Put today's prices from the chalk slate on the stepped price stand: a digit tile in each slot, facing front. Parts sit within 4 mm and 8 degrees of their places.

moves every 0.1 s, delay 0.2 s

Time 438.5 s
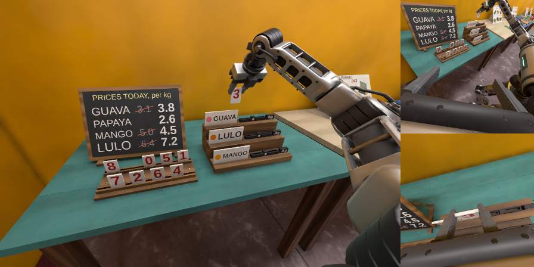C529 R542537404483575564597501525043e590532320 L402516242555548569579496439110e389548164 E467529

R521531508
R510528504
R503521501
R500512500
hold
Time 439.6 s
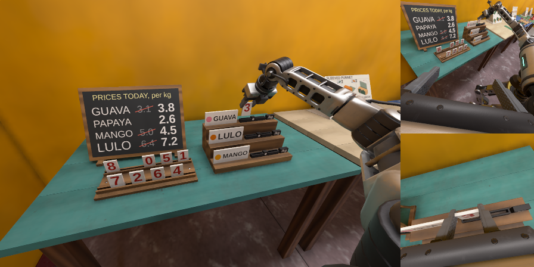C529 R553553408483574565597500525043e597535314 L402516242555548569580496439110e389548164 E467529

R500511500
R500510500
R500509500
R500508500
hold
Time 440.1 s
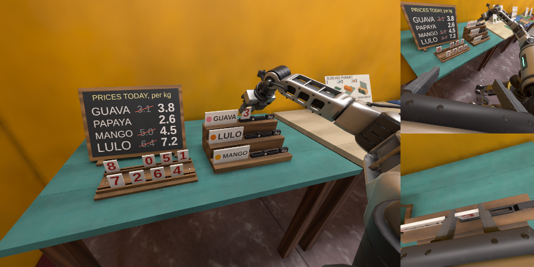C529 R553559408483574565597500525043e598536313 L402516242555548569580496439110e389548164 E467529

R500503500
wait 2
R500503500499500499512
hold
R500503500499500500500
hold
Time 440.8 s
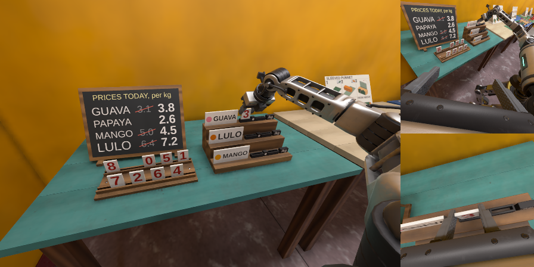C529 R553560408484575565597499525055e599536313 L402516242555548569579496439110e389548164 E467529

R501496497
R502489492
R502482487
R500479483
R489484481
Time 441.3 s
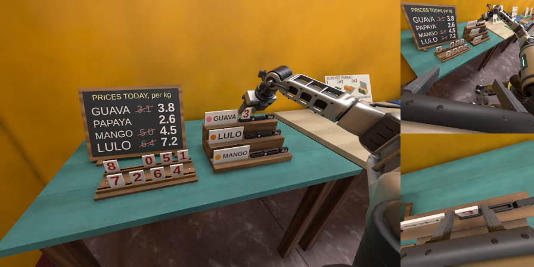C529 R553556405484575564597500525055e600535312 L402516242555548569579496439110e389548164 E467529

R472493479
R458501478
R451506478
R449509479e484501515 Le500501500
R448510480
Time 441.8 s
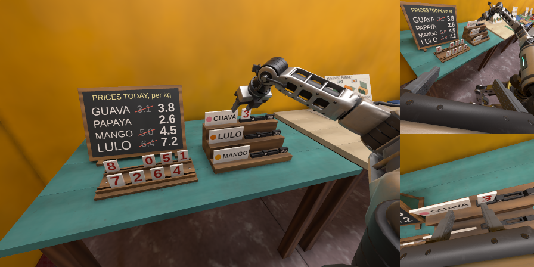C529 R535553393484575565597500524055e598536313 L402516242555548569580496439110e389548164 E467529

R448510480
R448511480
R448511480
R448510480
R448510480
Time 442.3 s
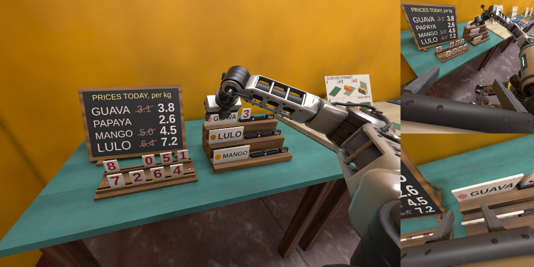C529 R507559382484575565597500524055e584537324 L402516242555548569580496439110e389548164 E467529

R448510480e461503516
R448510480e458501514
R448510480
R448511480
R448510480
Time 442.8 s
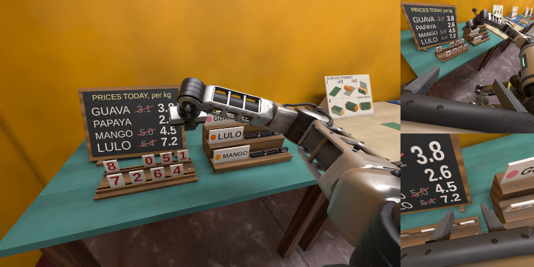C529 R482563372484575565597500524055e561539332 L402516242555548569580496439110e389548164 E467529

R448510480
R448510479
R448510479
R449510480
R449510480
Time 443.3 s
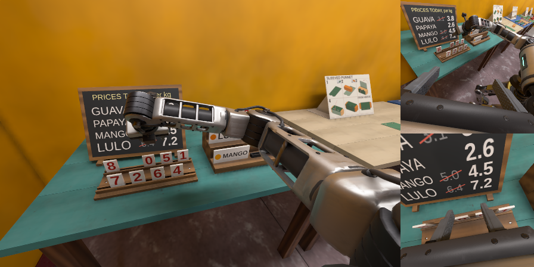C529 R452569360484575565597500524055e534541332 L402516242555548569580496439110e389547164 E467529

R448510480
R450511481501499501500
R454512483
R464513488
R477513495
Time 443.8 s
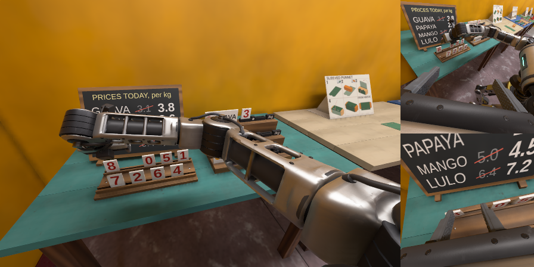C529 R426575350483574565597500525055e508542321 L402516242555548569580496439110e389547164 E467529

R489511500500500500500
hold
hold
hold
hold
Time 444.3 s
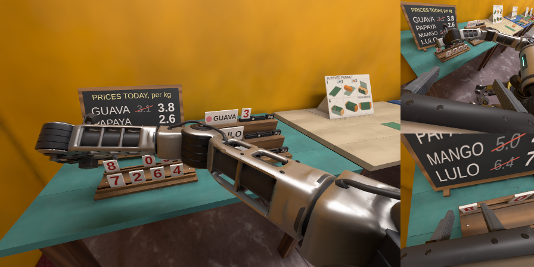C529 R421579349484574565597500525055e502544317 L402516242555548569580496439110e389548164 E467529

R499507505
R498515509
R498520512
R498520512
R498518509
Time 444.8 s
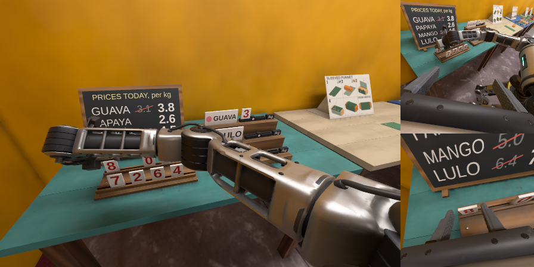C529 R421585353484574565597500525055e502546316 L402516242555548569580496439110e389548164 E467529

R498513506500499500460
R499507503500499500460
R500503501500500500460
R500503500500500500490
R500503500500500500490
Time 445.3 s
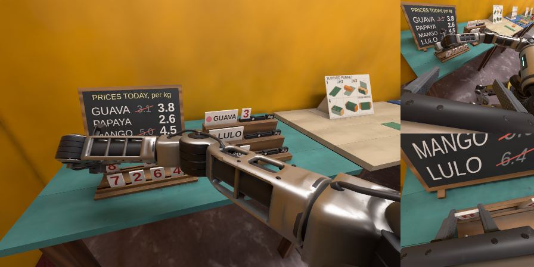C529 R420589355483574566597500525043e501548316 L402516242555548569580497439110e389548164 E467529

R500503501500500500490
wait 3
R500494500
R501484501
R507470503
R517463507
R529466512
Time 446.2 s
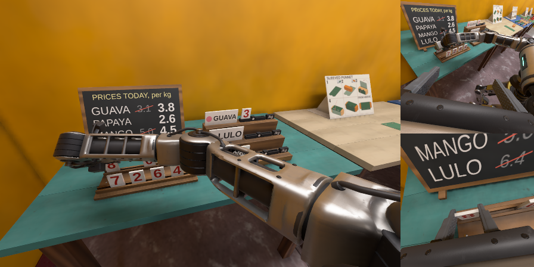C529 R421583356483574565597500525043e503545317 L402516242555548569579496439110e389548164 E467529

R539471515
R546477517
R549481518
R550485519
R549485519
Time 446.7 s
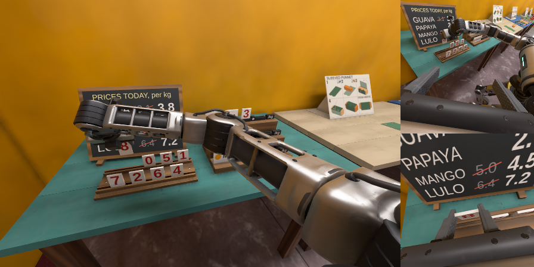C529 R439569363483574566597500525043e522540329 L402516242555548569579496439110e389548164 E467529

R549485519
R549485518
R549485519
R549485519
R549485519
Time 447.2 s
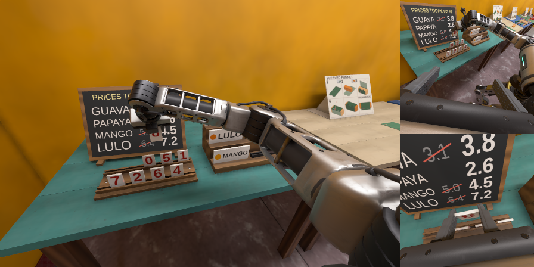C529 R465561373483574565597500525043e547538333 L402516242555548569579496439110e389548164 E467529

R549485518
R549485518
R549485518
R549486519e538494489
R549485519e535492486
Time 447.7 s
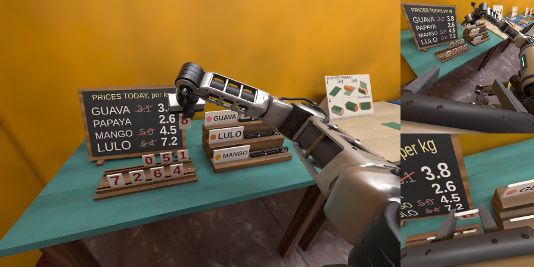C529 R492553383483574565597500525043e569536330 L402516242555548569579496439110e389548164 E467529

R549485519
R549485518
R549485518
R549485518
R549485519
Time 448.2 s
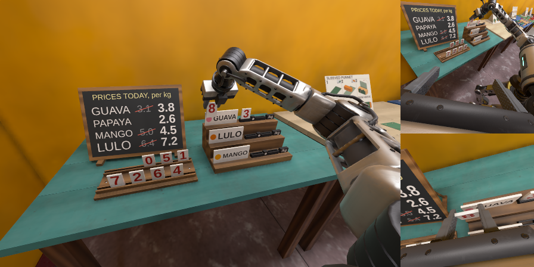C529 R518545393483574565597500525043e585533323 L402516242555548569579496439110e389548164 E467529

R549485519
R549486518
R549487518
R550492519501501500500
R550498519
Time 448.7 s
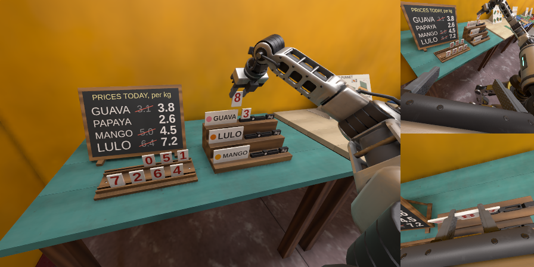C529 R547537404483574565597500525043e593532318 L402516242555548569580496439110e389548164 E467529

R547509517
R540519515
R528529511
R517534507
R508531503
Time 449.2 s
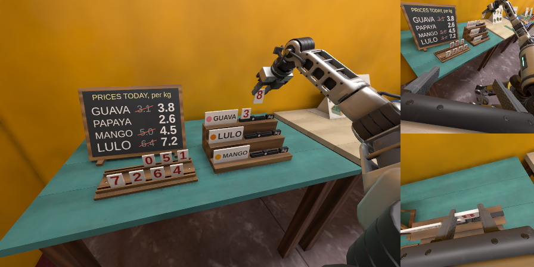C529 R568541412483574565597500525043e597533314 L402516242555548569580496439110e389548164 E467529

R503522500
R499511499
R499503500
R500501500
hold
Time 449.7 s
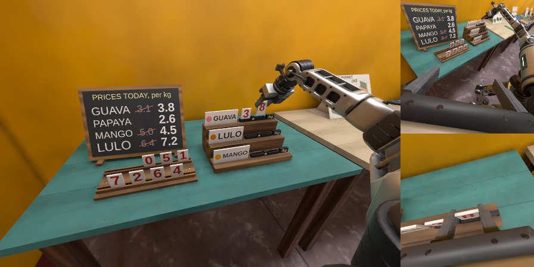C529 R571553413483574566597500525043e600535311 L402516242555548569580496439110e389548164 E467529

hold
R500504500500499500500
R500508500
R500509500
R500508500
R500509500499500500500
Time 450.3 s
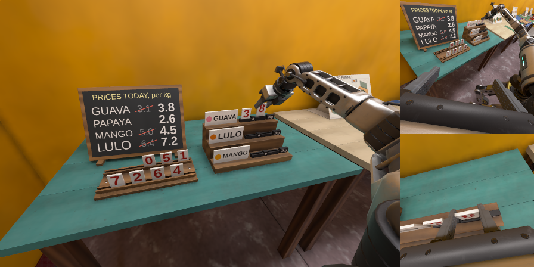C529 R571555413483573566597500525043e601535311 L402516242555548569580496439110e389548164 E467529

R500508501
R500507500
R500506500
R500504500
hold
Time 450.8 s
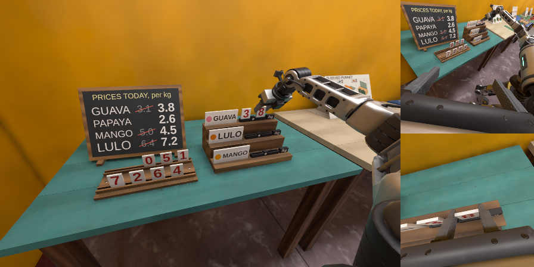C529 R571559413483574565597500525043e601535310 L402516242555548569580496439110e389548164 E467529

hold
R500504500499500500512
hold
hold
hold
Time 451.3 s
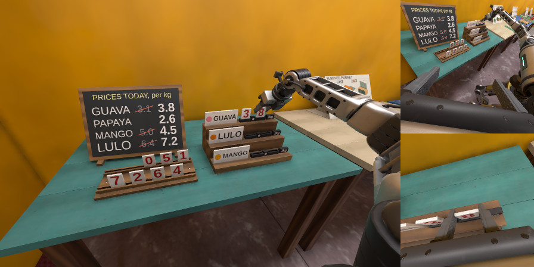C529 R571560413483574565597500525055e601535310 L402516242555548569579496439110e389548164 E467529

R500495497
R502488492
R502482486
R500480482
R489484478
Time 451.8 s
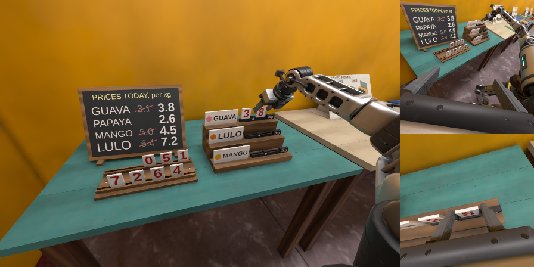C529 R572556410483574565597500525055e603535308 L402516242555548569579496439110e389548164 E467529

R473492475
R460500473
R453506473
R451509473
R450510473499499500500
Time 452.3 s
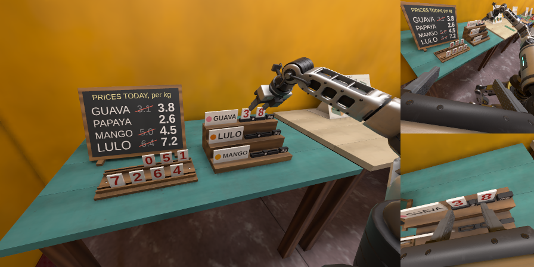C529 R557553397483574565597500525055e606534305 L402516242555548569579496439110e389548164 E467529

R450509473
R450509474499500500500e486503517
R450510474e482503520
R450510474e479503522
R450509474
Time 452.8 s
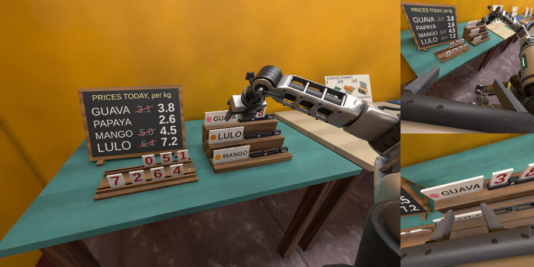C529 R530558382483575565597500525055e600536312 L402516242555548569580497439110e389548165 E467529

R450509474499500500500
R450510473
R451510473
R451509474499500500500
R450509474e453503520
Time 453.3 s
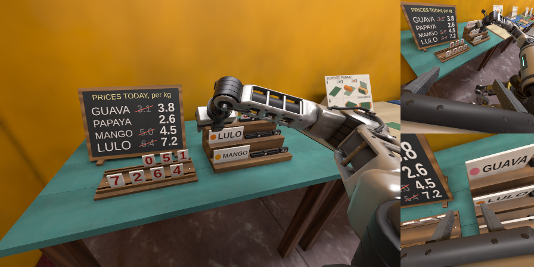C529 R503563368484575564597500525055e582539325 L402516242555548569580496439110e389548164 E467529

R450509474
R451509473
R451510473499499500500
R450510474
R450509474499500500500e446500501
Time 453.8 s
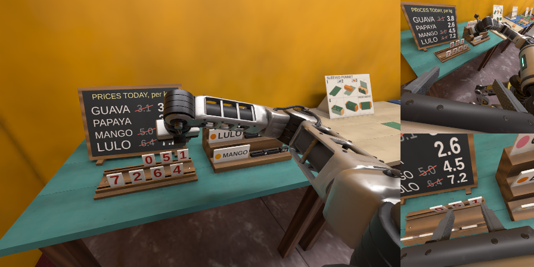C529 R474567352483576563597500525055e555541333 L402515242555548569580497439110e389547164 E467529

R450509473e446492497
R450509473e447491493
R451509473e448489489
R453510475e452491486
R456510478
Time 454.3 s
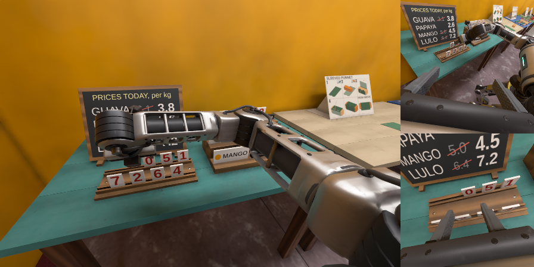C529 R450573339484576563597500525055e526539330 L402516242555548569580496439110e389548164 E467529

R466512484499500500500
R479514492
R490511498
R496506500
hold
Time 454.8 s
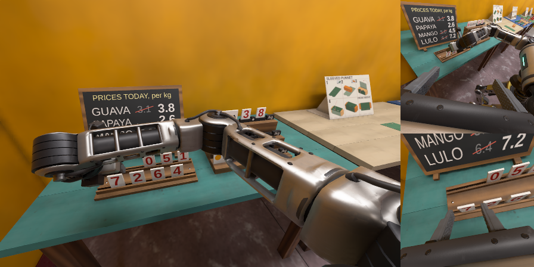C529 R435579332484577562597500525055e511540323 L402516242555548569580496439110e389548165 E467529

hold
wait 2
R499507505
R498516509
R497522511
R497522511500499500500
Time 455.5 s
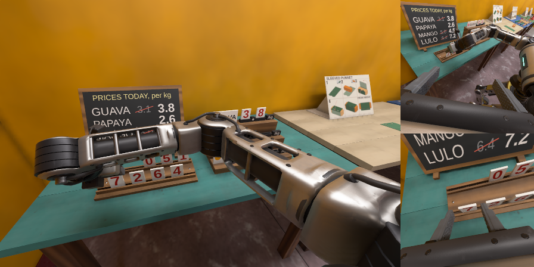C529 R434583334484577562597500525055e511542323 L402516242555548569580496439110e389548165 E467529

R497519510
R498514507500500500460
R499508503500500500460
R500503501500500500460
R500503501500500500490
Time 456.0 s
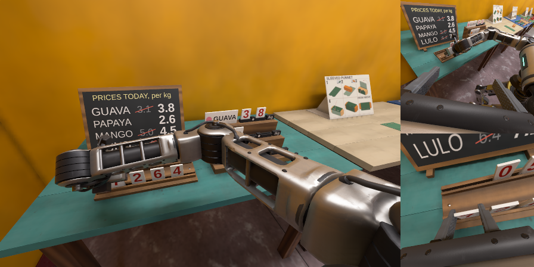C529 R433591338484576562597500525043e511546323 L402516242555548569580497439110e389548165 E467529

R500503501500500500490
R500503501500500500490
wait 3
R500494501
R501484501
R503468502
R507458503
R515455506
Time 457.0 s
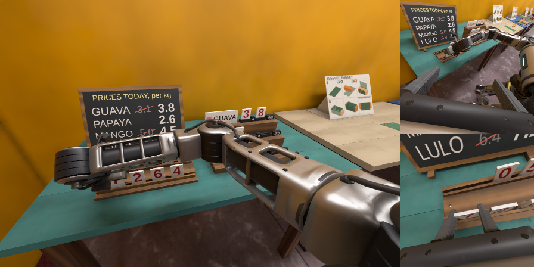C529 R434584339484576562597500525043e512542324 L402516242555548569579496439110e389548165 E467529

R524457510
R534463515
R540470518
R544477520
R546482520
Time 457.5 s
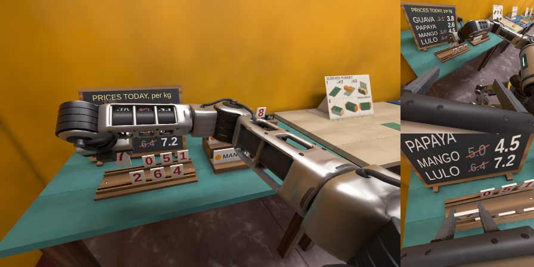C529 R445565344483576562597500526043e526533330 L402516242555548569579496439110e389548165 E467529

R548488520
R549492521
R549493522
R549494522
R549494521
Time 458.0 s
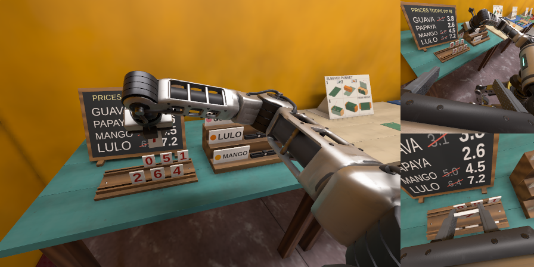C529 R471557355483576562597500526043e552532333 L402516242555548569579496439110e389548165 E467529

R549495521e549500489
R549494521e549497485
R550494522
R550493522
R549493521
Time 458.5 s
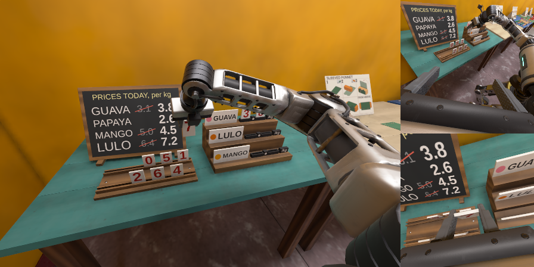C529 R500552368483577562597500526043e578530327 L402515242555548569580496439110e389546164 E467529

R549494521
R549494522501501500500
R549494522
R549495521
R550498521
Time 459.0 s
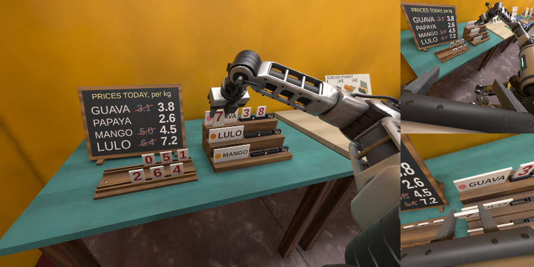C529 R523549378484576563597500525043e596532315 L402515242555548569580496439110e389547164 E467529

R549501521
R547509521
R543517519
R533526514
R521532508
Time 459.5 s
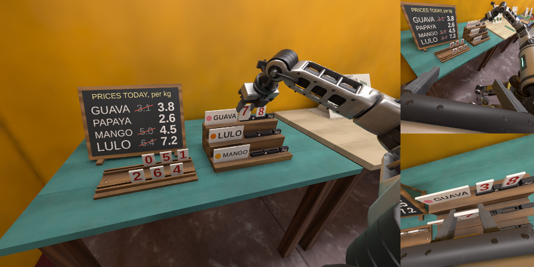C529 R551552390484576562597500525043e606533305 L402515242555548569580496439110e389547164 E467529

R509529504
R503521501
R500511500
hold
hold
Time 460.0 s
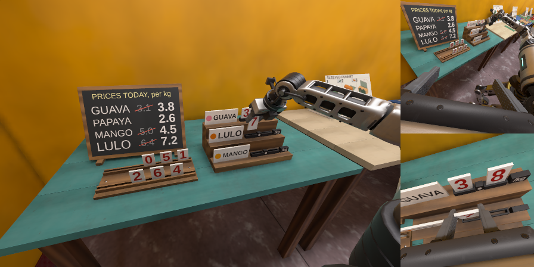C529 R557564393484576563597500525043e609534301 L402515242555548569579496439110e389547164 E467529

hold
R500504500
R500509500
R500511500500499499500
R500509499
R500509499
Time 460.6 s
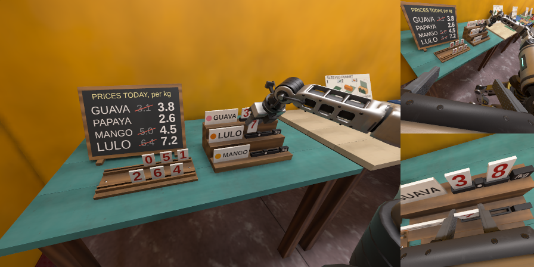C529 R557567393484576563597500525043e609534301 L402515242555548569580496439110e389546164 E467529

R500508500
R500508500
R500507500
R500505500
hold
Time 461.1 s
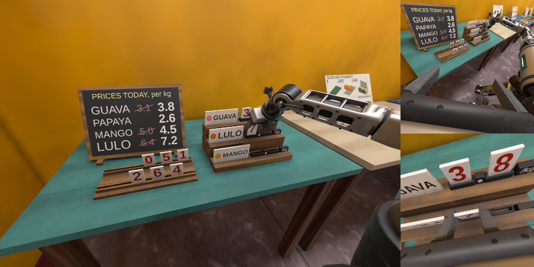C529 R557571392484576562597499526043e609534301 L402515242555548569580496439110e389546164 E467529

hold
R500501500500500500512
hold
R500500500
hold
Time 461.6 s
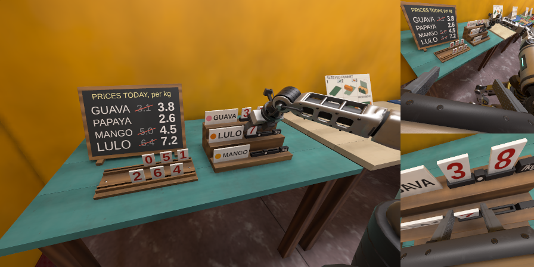C529 R557572393484576563597500526055e609534301 L402515242555548569580496439110e389546164 E467529

R501495497
R502488492
R502482487
R500479484
R489483481
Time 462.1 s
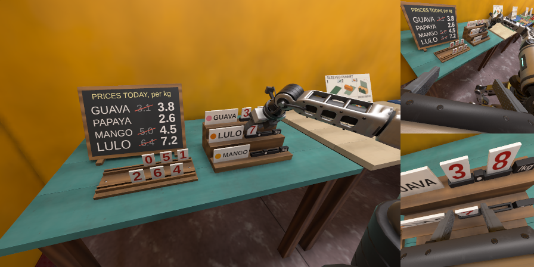C529 R558568389484576563597499526055e611533298 L402515242555548569579496439110e389546164 E467529

R473490477
R459497476
R452503476
R450506477499500500500
R450507477e479501527
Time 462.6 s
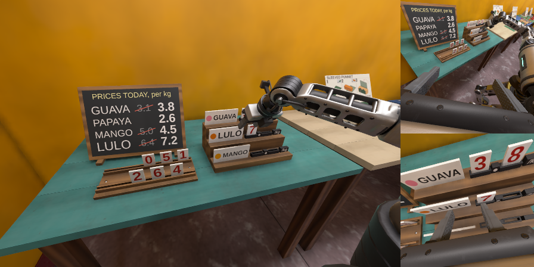C529 R542563378484576563597499526055e609533301 L402515242555548569580496439110e389546164 E467529

R449507477e476500530
R449507476e471501531
R449507476e466503532
R449507477e459503532
R449506477
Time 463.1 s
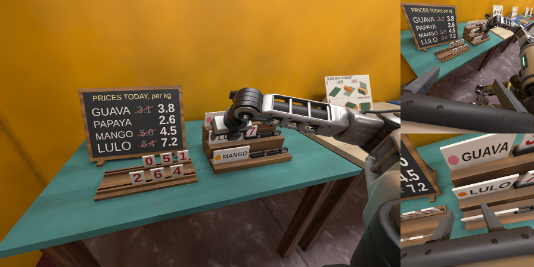C529 R513569363484576562597499525055e594536317 L402516242555548569579496439110e389548165 E467529

R450506477
R449507477
R449507477
R449507477e443503515
R450507477e443502510
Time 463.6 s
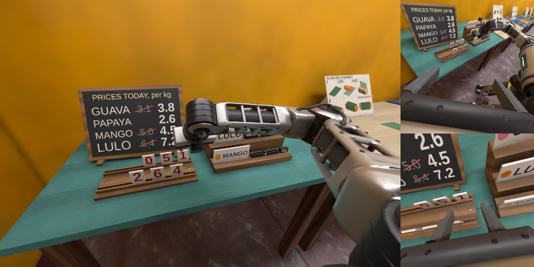C529 R488571352484576562597499525055e567538330 L402516242555548569580496439110e389548164 E467529

R450506477e442502505
R449506477499500501500e442502500
R451507478
R456509481
R466511486
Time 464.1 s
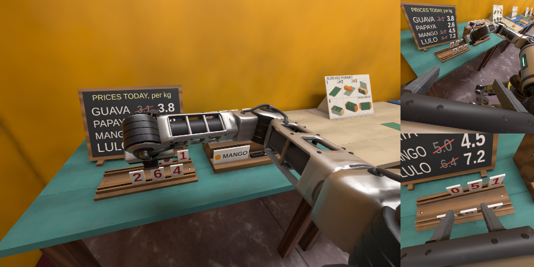C529 R461575340484577562597500525055e537540332 L402516242555548569580497439110e389548165 E467529

R479512494
R490510499
R496505500
hold
hold
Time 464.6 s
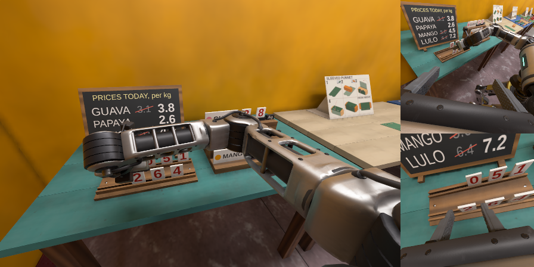C529 R451580336484577562597500525055e526542330 L402516242555548569580496439110e389548165 E467529

hold
R499507505
R497514509
R496520511
R497520511
R498517509
